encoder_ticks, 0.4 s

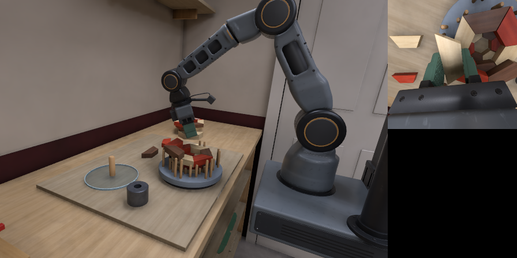R joints -3 23 106 -9 69 -22, 442 -12 143, -30 -17 -94, -49 87 0, 33. Torso joints 526. Base. Camera 149 664 373, 37 -88 -29, -91 -40 7
2019,2307,3259,1941,2833,1797,33,526,0,0,2048

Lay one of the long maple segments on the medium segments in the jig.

2016,2328,3267,1939,2803,1805,0,526,0,0,2048
